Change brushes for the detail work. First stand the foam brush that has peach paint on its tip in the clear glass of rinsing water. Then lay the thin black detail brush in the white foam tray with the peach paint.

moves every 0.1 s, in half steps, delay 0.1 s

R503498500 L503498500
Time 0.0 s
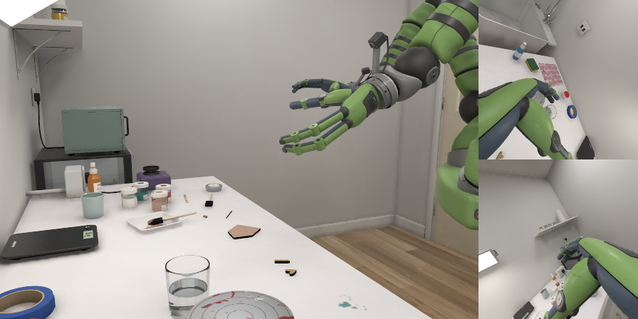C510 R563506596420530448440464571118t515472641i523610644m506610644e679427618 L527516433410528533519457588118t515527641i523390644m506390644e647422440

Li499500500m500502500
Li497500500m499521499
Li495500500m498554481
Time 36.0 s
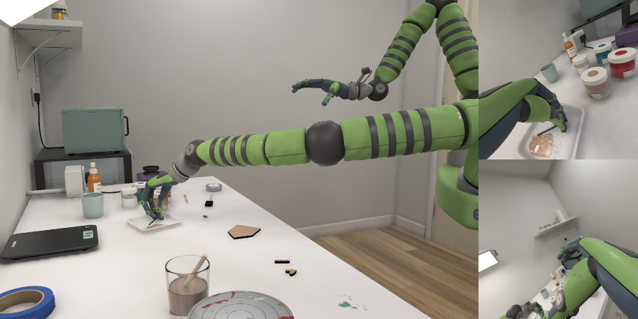C510 R563506596420530447439464571118t515472641i523610644m506610644e680427618 L440595545485598513597517481000t515465646i523450644m506449644e553531480

Lt501495499i500503499m500502499
Lt499500500i500501500m500501500
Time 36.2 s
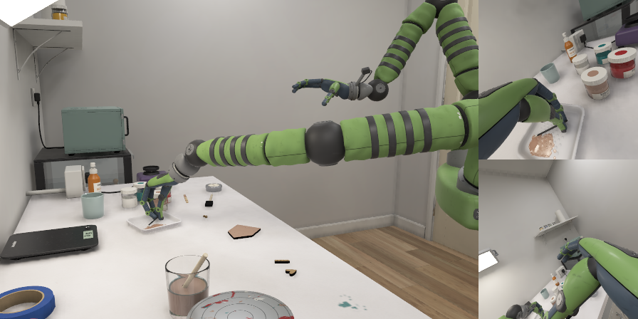C510 R563506596420530447439464571118t515472641i523610644m506610644e680427618 L440595545485598513597517481000t515465646i523450644m506449644e553532480

Lt500501500i500499500m500499500
Lt500501501i500498500m500498500
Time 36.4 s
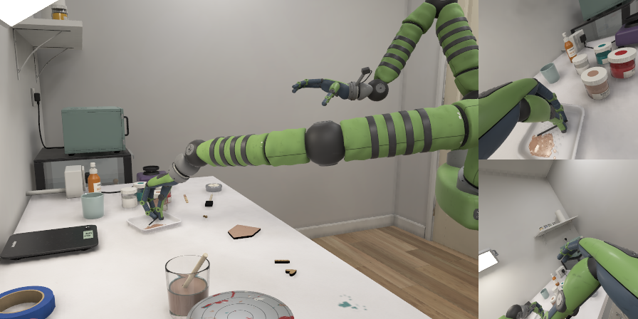C510 R563506596420530447439464571118t515472641i523610644m506610644e680427618 L440595545485598513597517481001t515466646i523450644m506449644e553532480

Lt501502501i500497500m500497500
Lt500503501i500497500m500497500
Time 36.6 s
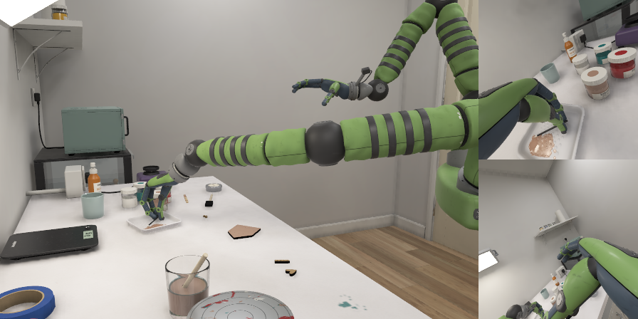C510 R563506596420530447439464571118t515472641i523610644m506610644e680427618 L440595545485598513597517481003t515467646i523449644m506448644e553531480

Lt500504500i500497500m500497500
Lt500504500
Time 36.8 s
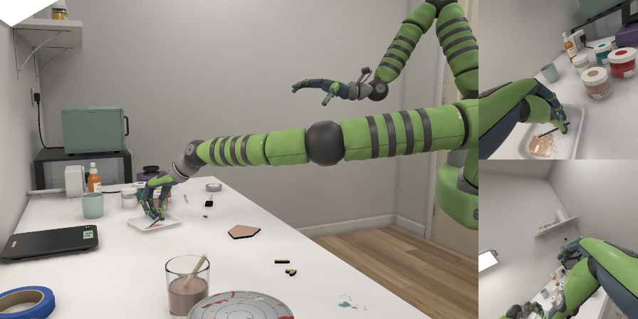C510 R563506596420530447439464571118t515472641i523610644m506610644e680427618 L440595545485598513597517481007t515468647i523447644m506446644e553531480

L504488499
L504470499t500502500
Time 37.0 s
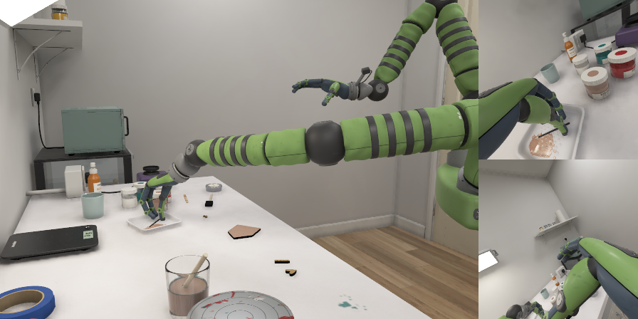C510 R563506596420530447439464571118t515472641i523610644m506610644e680427618 L440595545485598513597517481011t515471647i523445644m506445644e553531480

L512444495501500504500t500507500i500494500m500495500
L525424492505500509500t500510500i500491500m500492500e493464422
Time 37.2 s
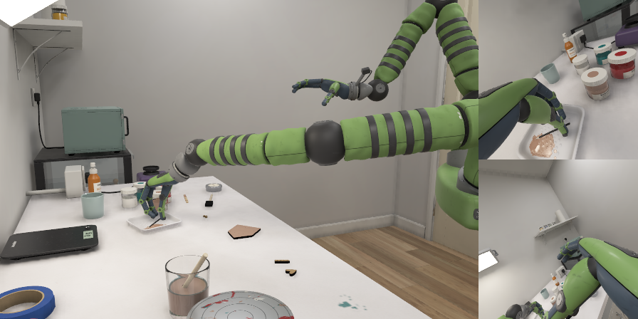C510 R563506596420530447439464571118t515472641i523610644m506610644e680427618 L441594545485598513597517481012t515472647i523445644m506444644e553531479

L542414484506500516500e495464385
L561416476508500522500e499470365
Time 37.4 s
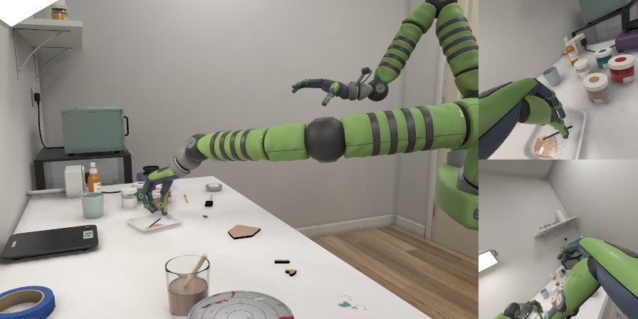C510 R563506596420530447439464571118t515472641i523610644m506610644e680427618 L441589545483598513596519481022t515477647i523440644m506440644e552528475

L574422472511500528500i500499500
L589424468512502532500
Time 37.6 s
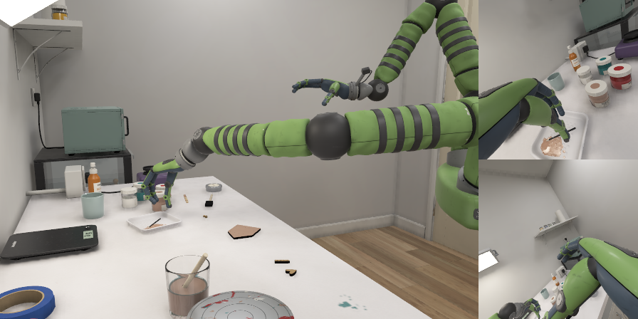C510 R563506596420530447439464571118t515472641i523610644m506610644e679427618 L445582543478596515595524481030t515481647i523436644m506437644e552525464

L600422466514502538500e530502352
L604422465514502538500e533512368
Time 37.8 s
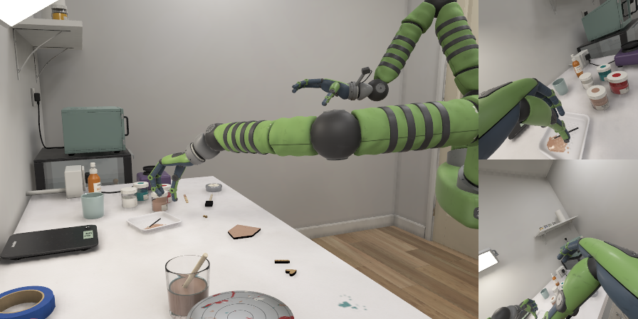C510 R563506596421530447439464571118t515472641i523610644m506610644e679427618 L450576541470594518593533482030t515482647i523436644m506436644e554524453

L600424468516502537500e536526386
L583434473514500531500
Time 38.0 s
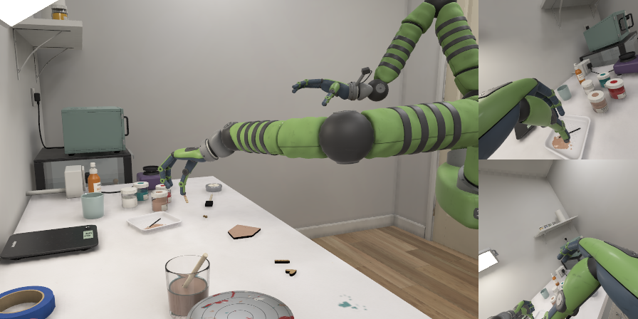C510 R563507596421530447439464571118t515472641i523610644m506610644e679427618 L458570538460589521589543483030t515482647i523436644m506436644e556524441

L562448480510500523500
L542468487506500516500
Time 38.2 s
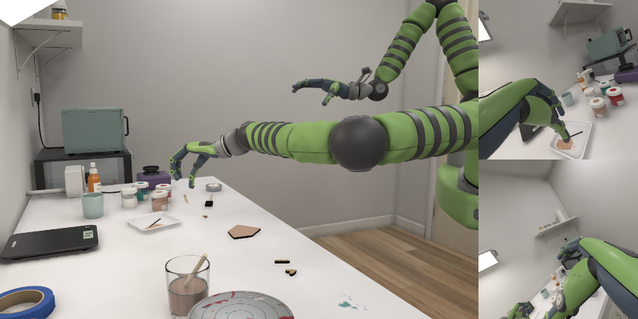C510 R563506596420530447439464571118t515472641i523610644m506610644e679427618 L465564536452584525584552485030t515482647i523436644m506436644e559526433

hold
hold
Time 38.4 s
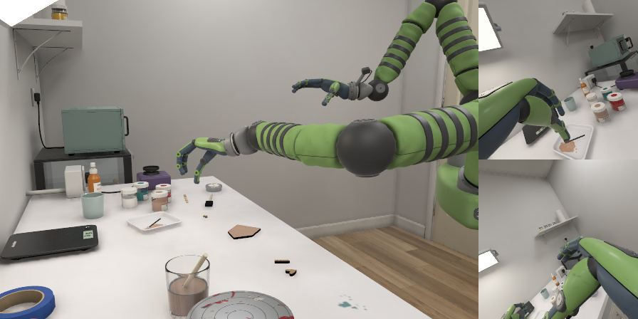C510 R563506596421530447439464571118t515472641i523610644m506610644e679427618 L468561535448581526581557486030t515482647i523436644m506436644e561527429

hold
hold
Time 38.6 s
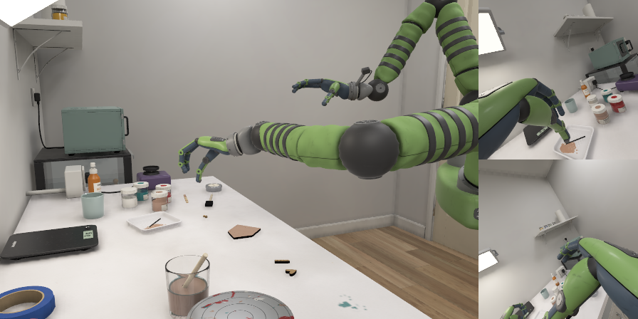C510 R563506596420530447439464571118t515472641i523610644m506610644e679427618 L469560535447580527580558486030t515482647i523436644m506436644e561527428

hold
hold
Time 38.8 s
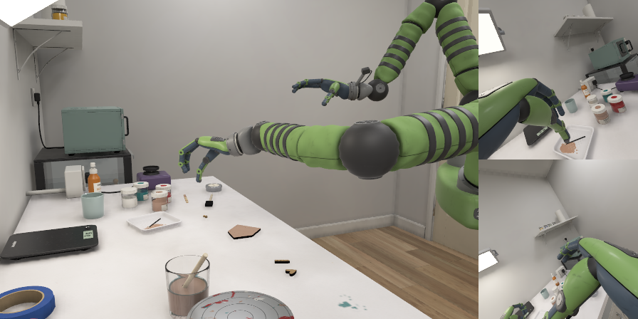C510 R563506596420530447439464571118t515472641i523610644m506610644e679427618 L469560535446580527580558486030t515482647i523436644m506436644e561527428

hold
hold
